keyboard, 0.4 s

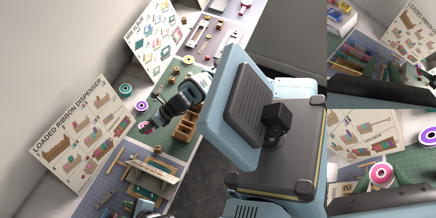R -88 1131 656, -69 72 -10, 31 42 85, 63. L -138 1004 264, -61 68 41, 28 -31 91, 36. Base. Camera 1235, -1 84 55, 100 1 0

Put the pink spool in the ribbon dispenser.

R> d42 r10 w7 k15 e3 l4 x10
